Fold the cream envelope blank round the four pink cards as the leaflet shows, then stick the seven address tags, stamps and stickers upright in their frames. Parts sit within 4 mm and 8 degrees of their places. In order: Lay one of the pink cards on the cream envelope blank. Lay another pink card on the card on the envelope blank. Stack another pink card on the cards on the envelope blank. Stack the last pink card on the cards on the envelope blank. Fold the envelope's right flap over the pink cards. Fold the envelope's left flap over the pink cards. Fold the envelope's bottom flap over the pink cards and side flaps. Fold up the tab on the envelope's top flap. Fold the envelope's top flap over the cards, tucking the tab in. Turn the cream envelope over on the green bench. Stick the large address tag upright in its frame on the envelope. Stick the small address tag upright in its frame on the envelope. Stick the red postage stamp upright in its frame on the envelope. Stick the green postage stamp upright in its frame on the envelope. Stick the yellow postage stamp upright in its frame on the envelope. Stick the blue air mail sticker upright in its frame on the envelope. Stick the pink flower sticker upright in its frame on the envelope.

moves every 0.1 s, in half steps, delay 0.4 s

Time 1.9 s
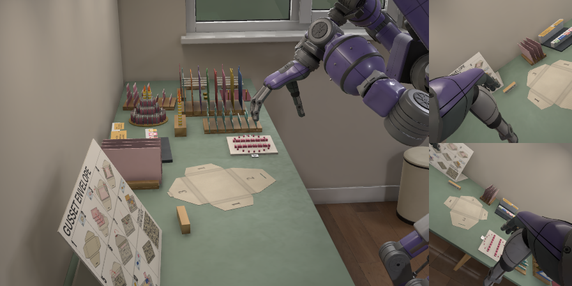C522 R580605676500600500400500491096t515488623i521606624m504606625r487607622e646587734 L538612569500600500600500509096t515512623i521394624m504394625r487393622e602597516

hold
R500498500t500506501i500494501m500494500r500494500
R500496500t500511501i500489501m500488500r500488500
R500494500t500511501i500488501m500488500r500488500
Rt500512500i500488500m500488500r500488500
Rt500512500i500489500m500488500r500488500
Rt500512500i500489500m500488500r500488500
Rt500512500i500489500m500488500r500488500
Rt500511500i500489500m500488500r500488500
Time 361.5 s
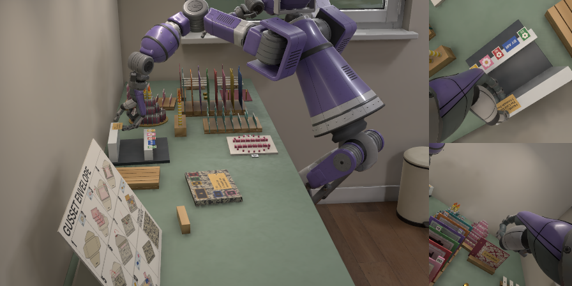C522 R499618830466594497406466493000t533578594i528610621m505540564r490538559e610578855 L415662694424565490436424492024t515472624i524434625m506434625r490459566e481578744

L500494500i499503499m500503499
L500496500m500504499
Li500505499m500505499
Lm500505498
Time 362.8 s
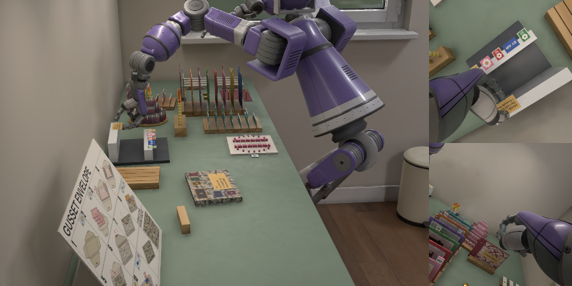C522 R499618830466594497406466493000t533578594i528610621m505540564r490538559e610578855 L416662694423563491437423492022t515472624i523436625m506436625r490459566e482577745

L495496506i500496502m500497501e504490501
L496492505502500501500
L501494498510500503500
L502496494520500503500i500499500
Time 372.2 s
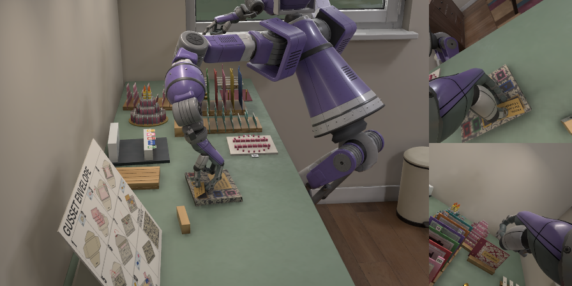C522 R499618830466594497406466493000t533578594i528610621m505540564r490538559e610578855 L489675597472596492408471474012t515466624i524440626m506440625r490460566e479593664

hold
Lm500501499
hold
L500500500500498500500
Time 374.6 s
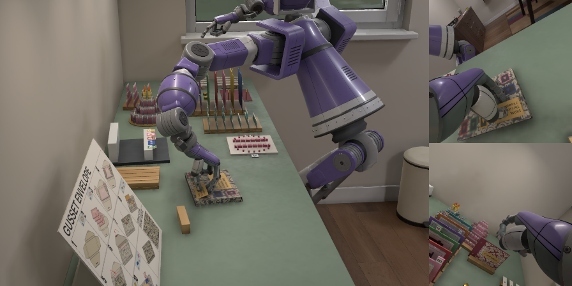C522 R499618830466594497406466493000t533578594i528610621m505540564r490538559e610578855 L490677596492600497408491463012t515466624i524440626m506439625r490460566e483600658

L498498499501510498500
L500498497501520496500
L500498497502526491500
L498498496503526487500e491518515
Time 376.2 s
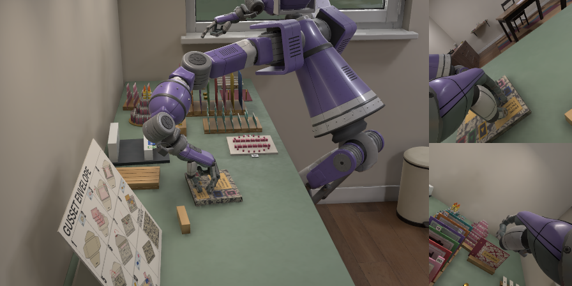C522 R499618830466594497406466493000t533578594i528610621m505540564r490538559e610578855 L490677595509600501401509488012t514466624i524440626m506440625r490460566e483607660

L504510485e517518485
L501512496
L498510499
L500506500
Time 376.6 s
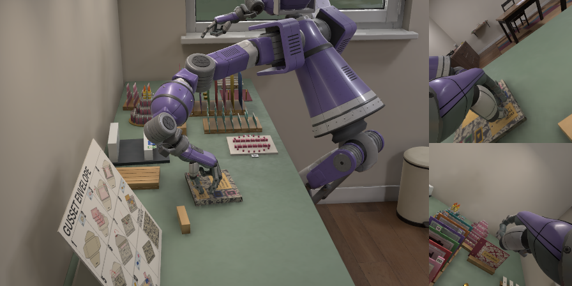C522 R499618830466594497406465493000t533578594i528610621m505540564r490538559e610578855 L492676591509600501401509488013t515467625i524440626m506440625r490460566e486608656

L500500503500500500500
L499494507
L494492523
L489492537
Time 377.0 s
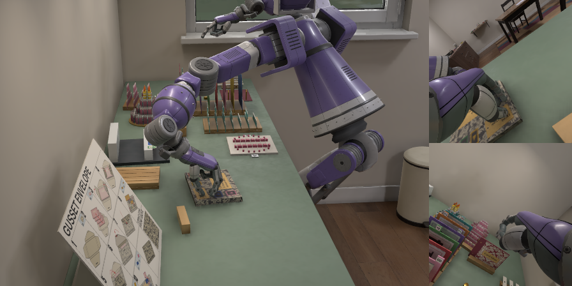C522 R499618831466594497406465493000t533578594i528610621m505540564r490538559e610578855 L492677589509600501401509488012t514466624i524440626m506440625r490460566e488611653

L484496546
L487502543
L492510529
L497514513
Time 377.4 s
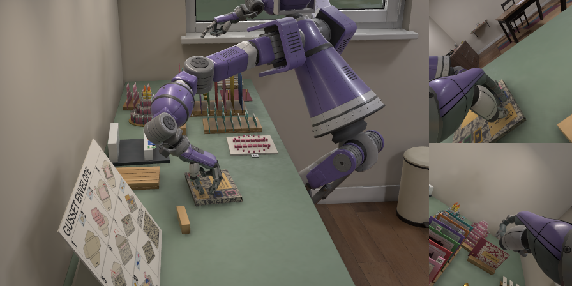C522 R499618830466594498406466493000t533578594i528610621m505540564r490538559e610578855 L491676592508600501401509488012t515467625i524440626m506440625r490460566e485610657

L500510503
L499508502
hold
hold
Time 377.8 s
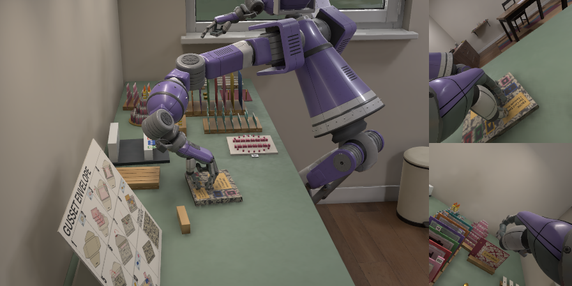C522 R499618831466594497406466493000t533578594i528610621m505540564r490538559e610578855 L489676600508600501401508488012t515467625i524440626m506440625r490460566e479610666

hold
L502500501t499500500
L500492503t499502499i500498499m500497500
L496478512500500503500t499506499i500494499m500494500
L488468526499500507500t500506500
L477470553498500516500e466466567
L467478575497500523500t501501501i500499501e461458589
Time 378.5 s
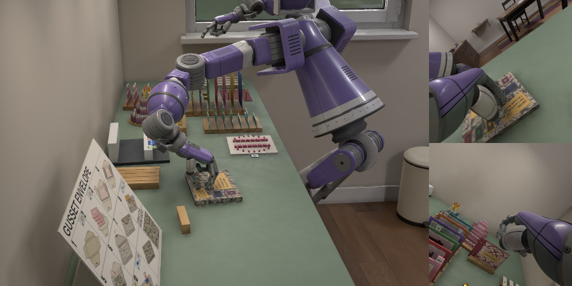C522 R499618830466594497406466493000t533578594i528610621m505540564r490538559e610578855 L489677600508600501401508488012t515467625i524440626m506440625r490460566e478610667

L461480589498500526500e466454595
L457480594498500526500e474456602
L459484592498500526500e484456599
L457486594496500528500e492454595
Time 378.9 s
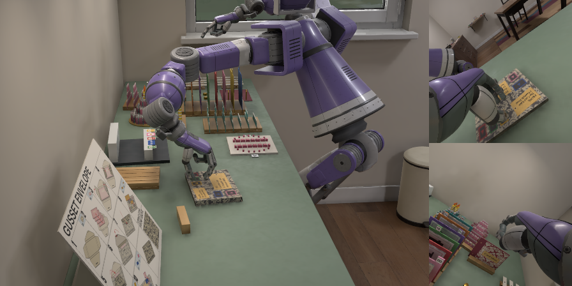C522 R499618830466594498406466493000t533578594i528610621m505540564r490538559e610578855 L485671608500600500401500488024t515473624i524434625m506434625r490460566e474606675

L459486595498498529500
L458488596498498529500
L459492595498500526500
L456496595496502528500e520464589
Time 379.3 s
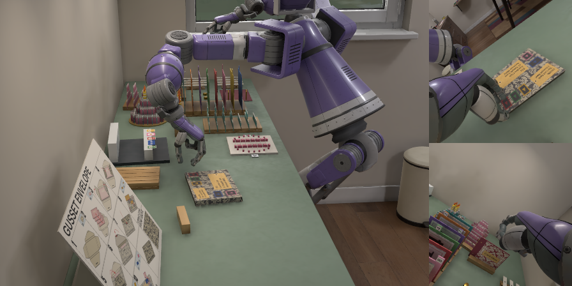C522 R499618830466594498406466493000t533578594i528610621m505540564r490538559e610578855 L475667627480598497403480488023t515472625i524434626m506434625r490460566e468597696

L457500594498500529500e526460584
L457500594498500529500
L458500596498500529500
L458502596498500529500
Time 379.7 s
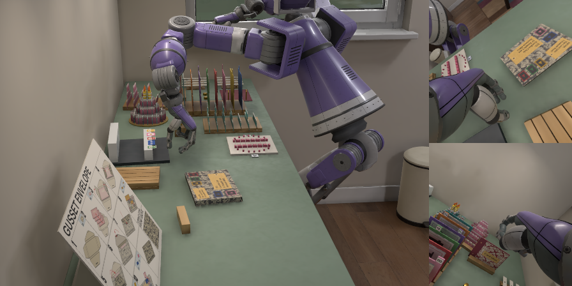C522 R499618830466594497406466493000t533578594i528610621m505540564r490538559e610577855 L466665647460592494409460489023t515472625i524434626m506434625r490460566e469588716

L460504590498500526500e542484573
L460504583499500524500
L472502562499500517500
L482502539499500512500e522486524
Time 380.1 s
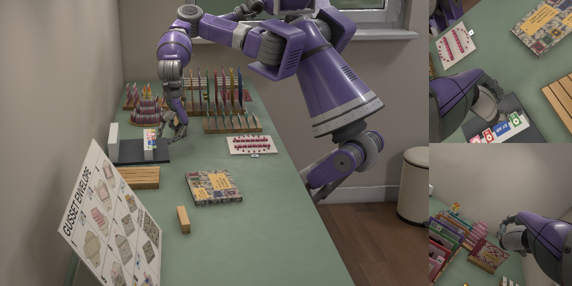C522 R499618830466594498406466493000t533578594i528610621m505540564r490538559e610578855 L456664667442581492420441490023t515472625i524434626m506434625r490460566e475582735

L491500518e511480506
Le503490500
hold
hold
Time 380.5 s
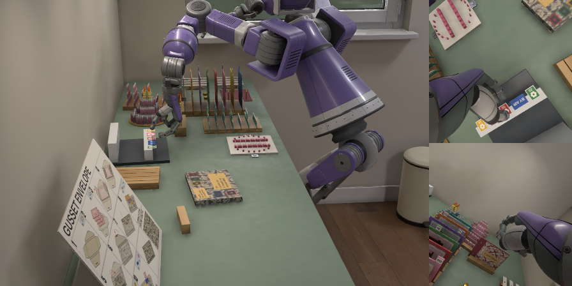C522 R499618831466594497406466493000t533578594i528610621m505540564r490538559e610578855 L449665681431571491429430491023t515472625i524434626m506434625r490460566e484580749

L500514500500500503500
L500526500
L502532501499500504500
L500528500499500504500
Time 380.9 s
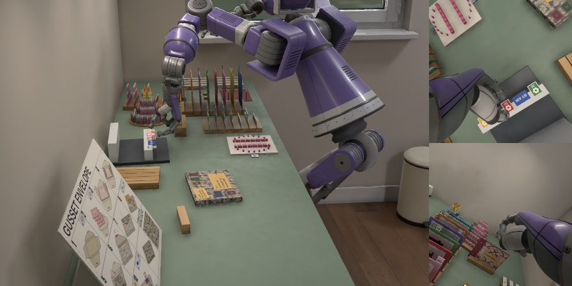C522 R499618830466594497406466493000t533578594i528610621m505540564r490538559e610578855 L447665684429570490431428491023t515472625i524434626m506434625r490460566e485577750

L493518499
L484506498
L487498497
L496492499
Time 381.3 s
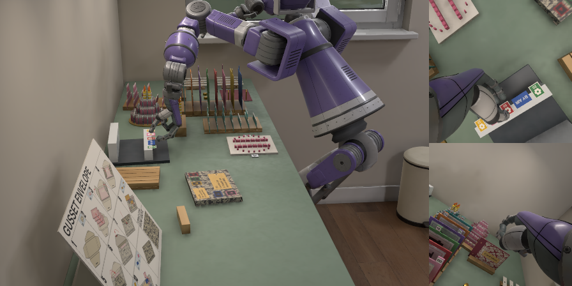C522 R499618830466594497406466493000t533578594i528610621m505540564r490538559e610578855 L447670684427568490433426491023t515472625i524434626m506434625r490460566e484580749

L500490500
L500490500
L497490500
L496486499
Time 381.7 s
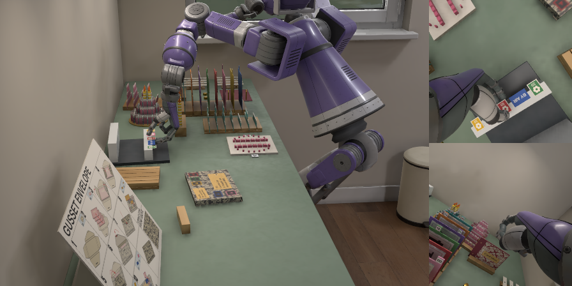C522 R499618830466594497406466493000t533578594i528610621m505540564r490538559e610578855 L445671683427567490433426491023t515472625i524434626m506434625r490460566e483582749

L493486499
L493484499
L496474499
L498466499
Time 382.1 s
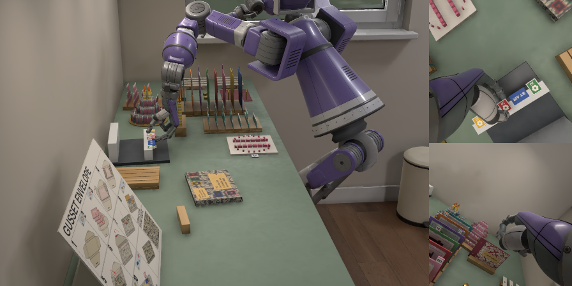C522 R499618830466594497406466493000t533578594i528610621m505540564r490538559e610578855 L445668683427567490433426491023t515472625i524434626m506434625r490460566e483581749

L500476500
L500490500
hold
hold
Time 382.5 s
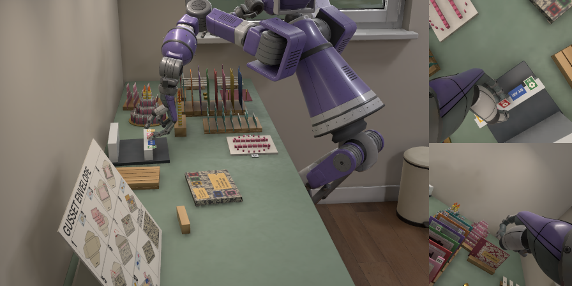C522 R499618830466594497406466493000t533578594i528610621m505540564r490538559e610578855 L444664683427567490433426491023t515472625i524434626m506434625r490460566e484578749

L500492500e502482491
L501486498t500496499i500504499m500502500e503474487
L511488483501498498500t500493499i500507499m500505500e496478482
L523496464501498496500t500494500i500506500e487488475
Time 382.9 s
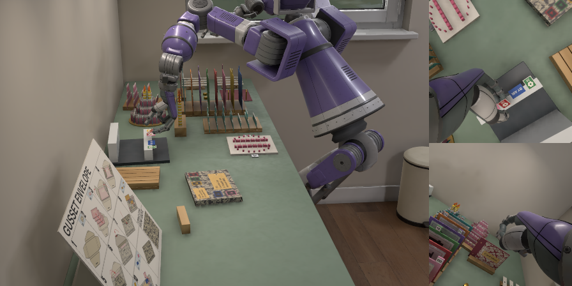C522 R499618830466594497406466493000t533578594i528610621m505540564r490538559e610578855 L444662683427567490433426491023t515472625i524434626m506434625r490460566e485577749

L538500438501498493500m500505500
L550500420500498490500t500498500i499501500m500501500r500500499
L556500412501496488500t500493498i499504499m500504499r500500497
L559502409503496487500t499500500i499500500m500501500r499500500
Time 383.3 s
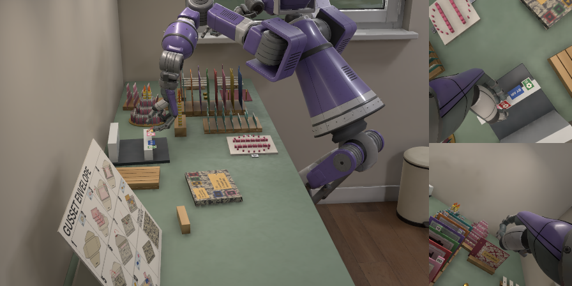C522 R499618830466594497406465493000t533578594i528610621m505540564r490538559e610578855 L445659681427568490433427491015t515468624i524439625m506437625r490460566e485573747

L557508410503496487500i500499500r500500501e466508417
L556512412501496488500t500503501e471510414
L555518413501496488500e474518416
L555522413501496488500e478526412
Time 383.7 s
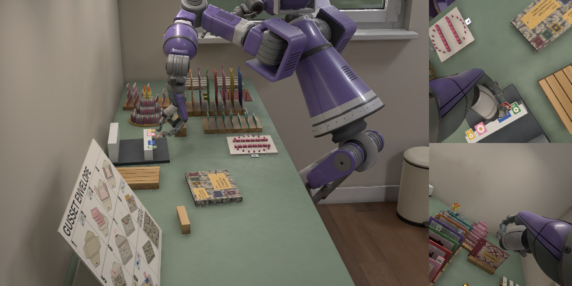C522 R499618830466594497406465493000t533578594i528610621m505540564r490538559e610578855 L456660664433573489428432488006t515463624i523443625m506441625r490460565e479573736

L553524412501496488500e482532410
L554528415501496488500e488534412
L545528426500498487500e493534424
L539530437501498486500
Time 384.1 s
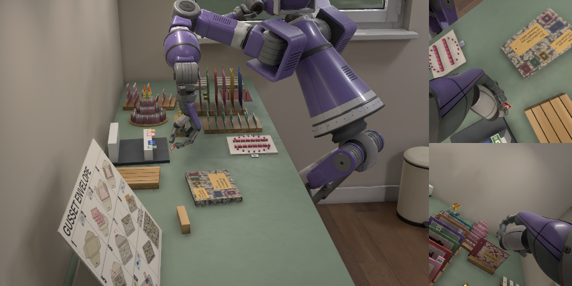C522 R499618830466594497406465493000t533578594i528610621m505540564r490538559e610578855 L468663646440579489422439485010t515465624i523441625m506441625r490460566e472575718

L521528463502498484500
L510526487502498481500
L503520500504500475500
L503516502506500469500
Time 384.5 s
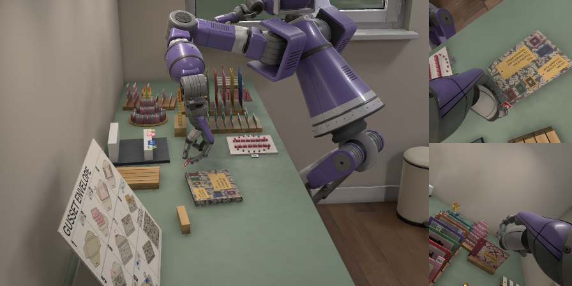C522 R499617830466594497406465493000t533578594i528610621m505540564r490538559e610578855 L479669629447584489417446483010t515465624i523441625m506441625r490460566e470582699

L502512501507500468500
L502508501505500471500
L500506500503500480500
L500504500503500487500
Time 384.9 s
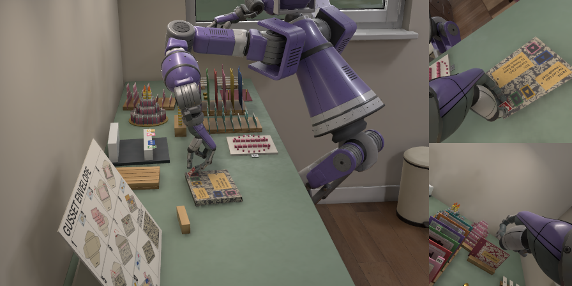C522 R499618831466594497406466493000t533578594i528610621m505540564r490538559e610578855 L482674626461592492410460481010t515465624i523441625m506441625r490460566e469589694

hold
L500500500501500498500
hold
hold
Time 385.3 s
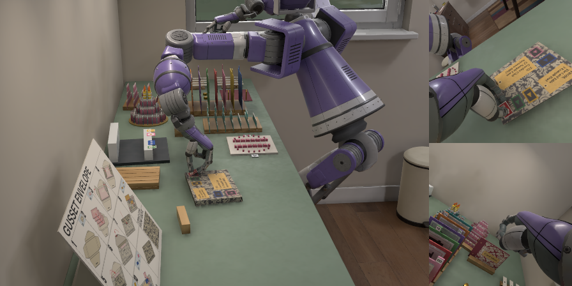C522 R499618830466594497406466493000t533578594i528610621m505540564r490538559e610578855 L483676626478597495405477480010t515465624i523441625m506441625r490460566e468596695

L500502500501504496500
L500502497502508491500
L497502498502506484500
L496502499503502477500
L496502499504502472500e501528488
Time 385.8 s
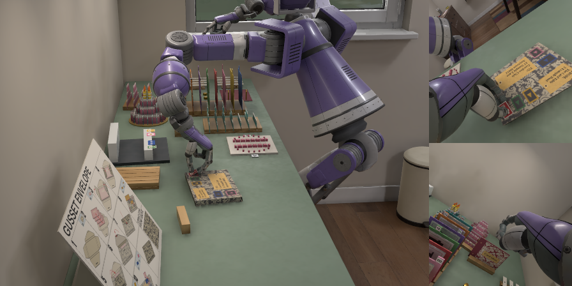C522 R499618830466594497406466493000t533578594i528610621m505540564r490538559e610578855 L483676626481598496404480480010t515465624i523441625m506441625r490460566e468597694

L496504499505500471500
L496504499505500474500
L496504499504500475500
L498504499504500482500
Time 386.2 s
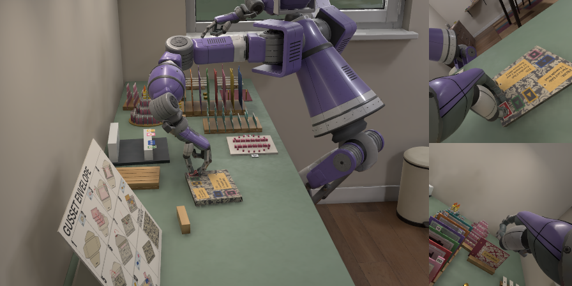C522 R499618830466594497406466493000t533578594i528610621m505540564r490538559e610578855 L483677626494600499402494483010t515465624i523440625m506441625r490460566e468601694

L500506500503500490500
hold
hold
L502500501
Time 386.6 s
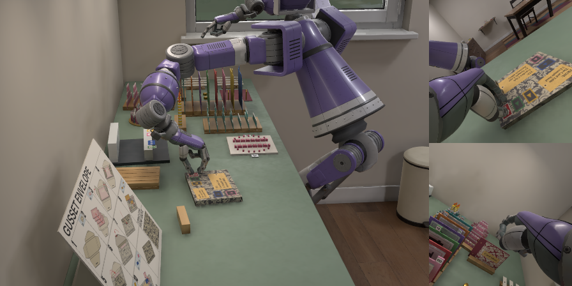C522 R499618831466594497406465493000t533578594i528610621m505540564r490538559e610578855 L483677626513599502402513484011t515466625i523440625m506441625r490460566e469607690

L500490503t501502500i500498500m500497500
L493476509499500507500t500507500i500494500m500493500e495476516
L482464524498500516500m500494500e491456534
L466464547495502532500e489438563
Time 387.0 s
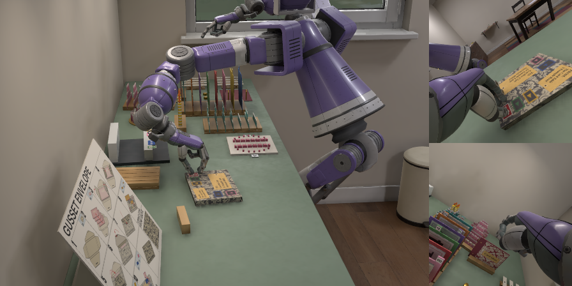C522 R499618831466594497406466493000t533578594i528610621m505540564r490538559e610578855 L483677626516599502403516484011t515466625i523440625m506441625r490460566e470609689

L450468567493502545500e492428588
L441472578493502555500e501422597
L440476580491502557500e511422593
L439482582492502559500e521422587
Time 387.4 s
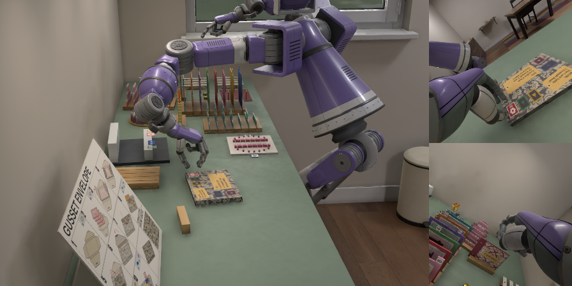C522 R499618830466594497406466493000t533578594i528610621m505540564r490538559e610578855 L480671629508600501402508484022t515472625i523435625m506435625r490460566e469604693

L440492577493502558500
L438500579493502558500
L445502571493502551500
L460502555495500536500
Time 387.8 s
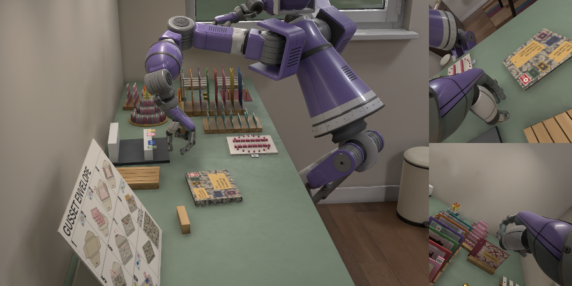C522 R499617830466594498406466493000t533578594i528610621m505540564r490538559e610578855 L466666645469595495406468486023t515473624i523434625m506434625r490460566e469588712

L474502533496500525500e514480524
L488502516
hold
L500500500502500501500
